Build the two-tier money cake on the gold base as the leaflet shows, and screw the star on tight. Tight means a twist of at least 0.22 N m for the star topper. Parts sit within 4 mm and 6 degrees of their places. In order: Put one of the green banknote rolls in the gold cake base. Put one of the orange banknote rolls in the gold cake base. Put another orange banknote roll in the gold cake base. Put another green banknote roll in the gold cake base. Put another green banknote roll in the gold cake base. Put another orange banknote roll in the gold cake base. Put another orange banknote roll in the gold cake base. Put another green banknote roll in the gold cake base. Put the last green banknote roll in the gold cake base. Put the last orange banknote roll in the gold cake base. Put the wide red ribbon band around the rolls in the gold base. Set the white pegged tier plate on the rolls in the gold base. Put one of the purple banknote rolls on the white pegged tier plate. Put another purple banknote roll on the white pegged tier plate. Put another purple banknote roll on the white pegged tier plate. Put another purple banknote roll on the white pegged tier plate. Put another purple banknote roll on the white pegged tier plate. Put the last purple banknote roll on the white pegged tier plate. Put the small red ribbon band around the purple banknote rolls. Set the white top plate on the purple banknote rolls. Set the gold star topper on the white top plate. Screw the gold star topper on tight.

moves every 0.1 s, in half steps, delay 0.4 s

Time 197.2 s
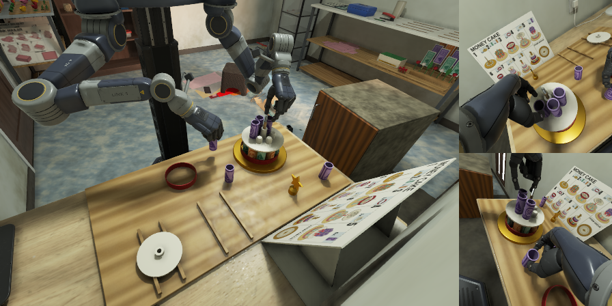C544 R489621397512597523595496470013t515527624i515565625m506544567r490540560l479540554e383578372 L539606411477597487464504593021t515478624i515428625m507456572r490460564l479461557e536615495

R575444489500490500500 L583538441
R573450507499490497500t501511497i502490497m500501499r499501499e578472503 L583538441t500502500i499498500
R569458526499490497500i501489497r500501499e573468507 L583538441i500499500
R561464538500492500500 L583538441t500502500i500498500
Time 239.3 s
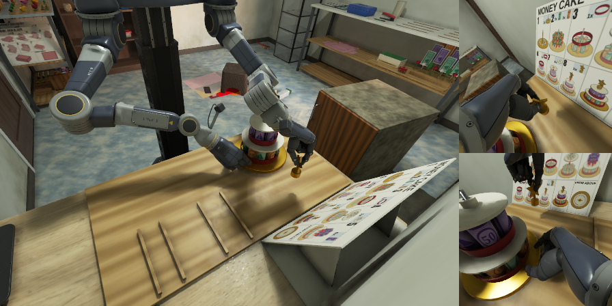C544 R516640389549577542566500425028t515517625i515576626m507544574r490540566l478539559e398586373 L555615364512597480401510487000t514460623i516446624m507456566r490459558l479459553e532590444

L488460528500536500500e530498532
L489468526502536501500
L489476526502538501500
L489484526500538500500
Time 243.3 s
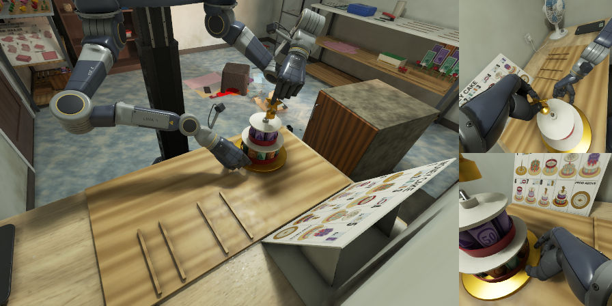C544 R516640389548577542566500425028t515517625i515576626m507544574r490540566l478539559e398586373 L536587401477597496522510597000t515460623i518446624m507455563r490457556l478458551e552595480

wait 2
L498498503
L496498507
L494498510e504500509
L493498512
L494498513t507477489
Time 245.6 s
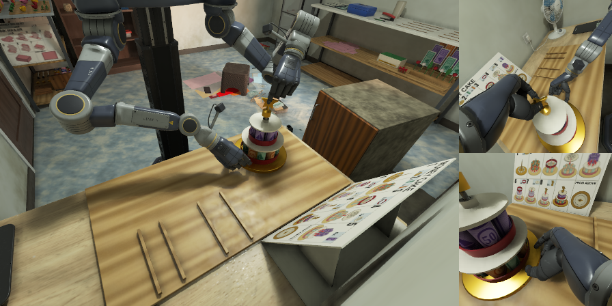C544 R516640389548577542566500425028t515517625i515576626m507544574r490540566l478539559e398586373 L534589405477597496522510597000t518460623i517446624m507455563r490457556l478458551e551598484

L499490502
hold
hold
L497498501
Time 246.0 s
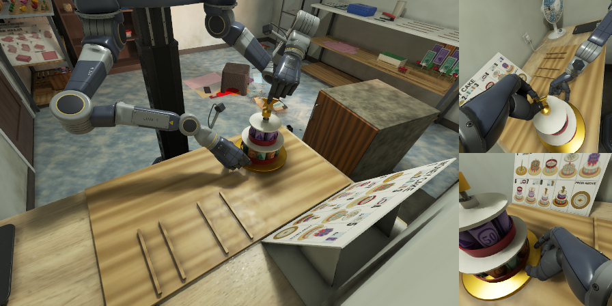C544 R516640389548577542566500425028t515517625i515576626m507544574r490540566l478539559e398586373 L534589405477597496522510597000t518461623i517446624m507455563r490457556l478458551e551598484

hold
Lt503477489
hold
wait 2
L500498500
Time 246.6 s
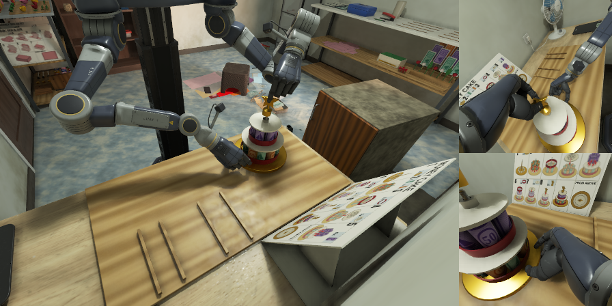C544 R516640389548577542566500425028t515517625i515576626m507544574r490540566l478539559e398586373 L534587405477597496522510597000t518461623i517446624m507455563r490457556l478458551e551597484

L501500498
L498502499
L497504501
L497506501
L499506502
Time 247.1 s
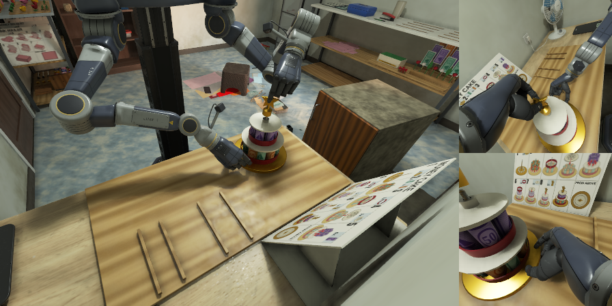C544 R516640389548577542566500425028t515517625i515576626m507544574r490540566l478539559e398586373 L534587405477597496522510597000t517460623i517446624m507455563r490457556l478458551e551597484

L499506502
L499506502
L497506501
L497506501
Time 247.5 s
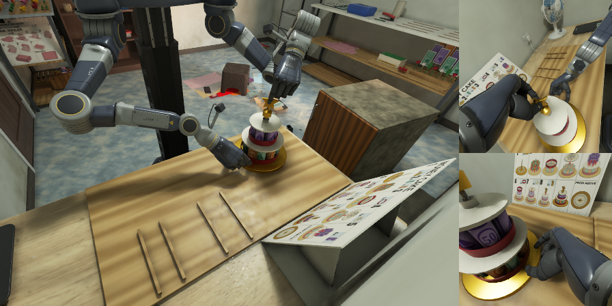C544 R516640389548577542566500425028t515517625i515576626m507544574r490540566l478539559e398586373 L534589405477597496522510597000t517460623i517446624m507455563r490457556l478458551e551598484

L497506501
L500498500
Lt502478490
L500498500
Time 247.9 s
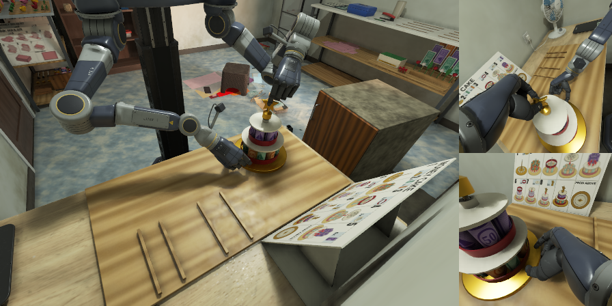C544 R516640389548577542566500425028t515517625i515576626m507544574r490540566l478539559e398586373 L534590405477597496522510597000t517460623i517446624m507455563r490457556l478458551e550599484

hold
hold
hold
R499500502 L500498500500516500500
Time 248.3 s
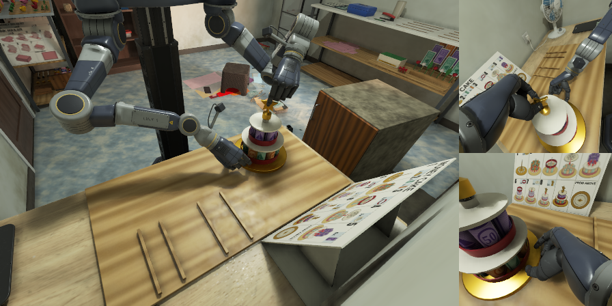C544 R516639389549577542566500425028t515517625i515576626m507544574r490540566l478539559e398586373 L534590405477597496522509597000t517461623i517446624m507455563r490457556l478458551e550599484

R499504502 L501500498500532500500
R499508502 L501500498498538499500
R498510503 L500500500498538499500
R496508502 L500500500500538500500
R499510502 L500500500500538500500t500483493i503518492e515468483
L500500500500538500500t500494498i501506498e525456494
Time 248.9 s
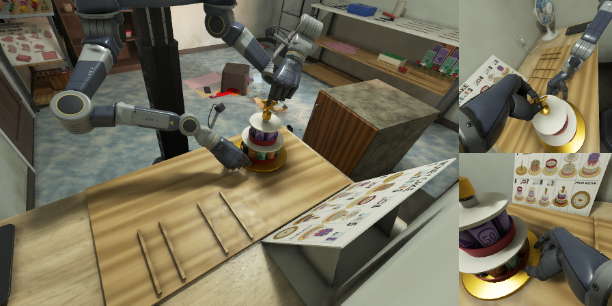C544 R516640389549577542566500425028t515517625i515576626m507544574r490540566l478539559e398586373 L534590405477597498530509595000t517461623i517446624m507455563r490457556l478458551e551598483

L500500500500538500500t500501500i501499500e526448495
R498508503t498500500 L500500500500538500500t500502500i501498500e521452489
Ri499499500 L500500500500538500500t499503500i500498500e515454483
L499500502500536500500t499504500i500497500e514452481
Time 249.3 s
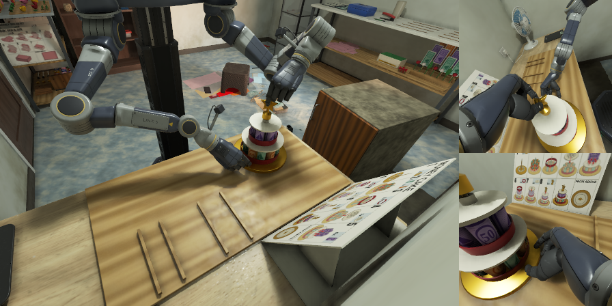C544 R516641389549576542566500425028t516518624i516576626m507544574r490540566l478539559e398587373 L534591404478597504559510580000t518461623i516446624m507455563r490457556l478458551e553593479

Rt497500500 L497498501500536500500t497514500i499487500m500500502r500502504l500502504e513448482
L497498501500538500500t497516501i499481500m500501507r500501503l500501503e511444478
L496498500499536497500m500500506r500502507l501502506e506446478
L486496496495520485500i499494500m500500506r500501504l500501503e507454493
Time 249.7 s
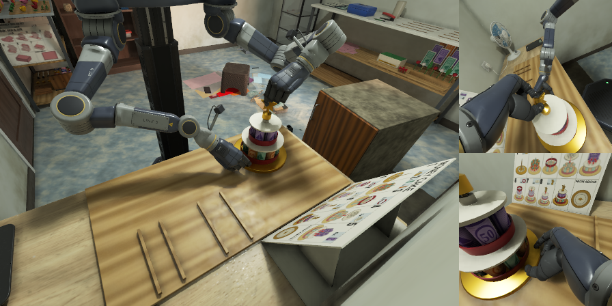C544 R516641389549576542566500425028t516518624i516576626m507544574r490540566l478539559e398587373 L534591404480597511579510560000t519463624i517442625m507455563r490457556l478458551e558582477

Ri499499499 L475496494490506475500t499504500i499500500m500500505l500500503e509464505
Rt496501499 L476500497487500468500t499511500i499493501r500500502l500500502e507480511
Ri498499499 L482504496487500468500r500500502e504486505
Rt496500500 L487506476489500477500i500493500r500500502e498484485
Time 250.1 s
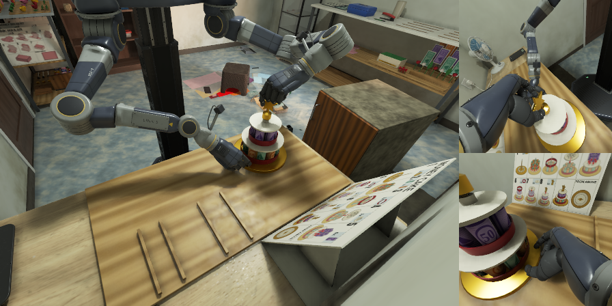C544 R516641389549576542566500425028t516518624i515576626m507544574r490540566l478539559e397587373 L534591404484598516593509536023t516478624i516425625m507456569r490459560l478460554e560571473

Rt498501500i500499500 L488504455493498484500m500500501r500500502l501500501
Rt500505500i501495500r500500499l501500499 L470502453497486493500r500500502
Rt500510499i501491499m500500497r500500497l501500497 L454500465498472499500
Rt500512499i501489499 L449500495498468499500t497498500l500501501
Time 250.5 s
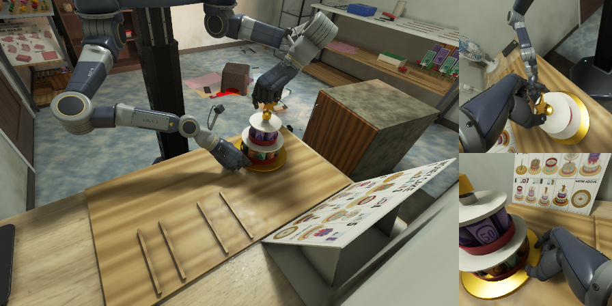C544 R516641389549576543566500425028t516518624i515577625m507544574r490540566l478539559e398587373 L530591403506600508594492533035t515488625i515418626m507456573r490460564l478460558e562565475

Rm500500497r500500497 L458498523498466499500t499497500
Rt499503499i500493499m500500497r500500497l501500498 L481498542499466502500t500496500e516504550
Rt499497500i500496500m500500497l500500498 L508498549499466502500t502496500
Rt498495500i499499500m500500497r500501497l500500498 L538500537500464500500t503498500
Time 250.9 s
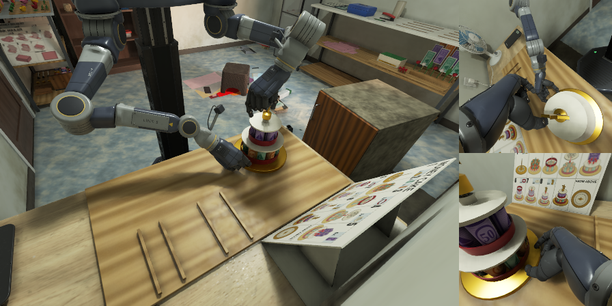C544 R516641389549576542566500425026t516519624i515576625m507544573r490540565l479539558e398587373 L525592394513599506589486544042t515493624i515416625m507456574r490460566l479460559e560563469

Rt498494501r500501499l500501499 L560502518500464500500t504501500
Ri499500500m499500500l500501500 L565502490500466500500t503503500
Rt499495501m500500502r500500502l500500501 L558500463500466500500t500504500e500488496
Rm500500503l500500502 L534500444500466500500t498505500e496482472
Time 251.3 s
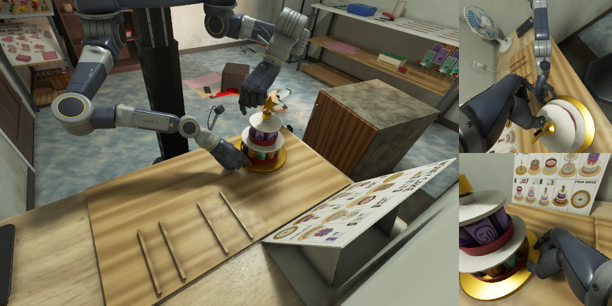C544 R516641389549576542566499424016t517527623i516573625m507544569r490540561l479539555e397588373 L520592401511599509575486564037t512488624i515416625m507456574r490460566l479461560e563564478

Rt499494501i500501500m500500503r500500503 L508498437500466500500t496503500e493482458
Rl501500502 L479498450498466499500t496500500e492484463
Rm500500502r500500502 L459498471498466499500t497498500e493486473
L454498502498466499500t498496500e498486492
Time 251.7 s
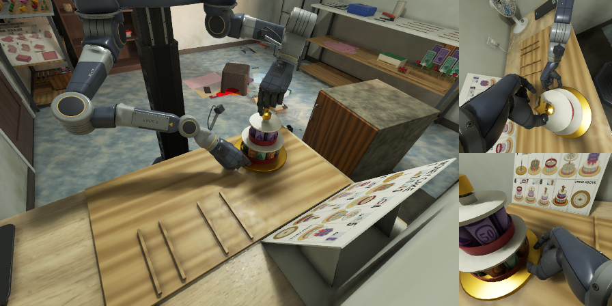C544 R516641389549576542566499424019t516525623i516574625m506544568r490541560l479540555e397588373 L533592399508599511555486582038t519489624i515416625m507456574r490460566l479461560e564564483

Rl500499501 L461500530498466499500t501496500e506488518
Rm500500501r500500501 L484500549500466500500t503496500e510494537
L512500557500466500500t504499500e510496548
L544500548500466500500t503501500e511500556
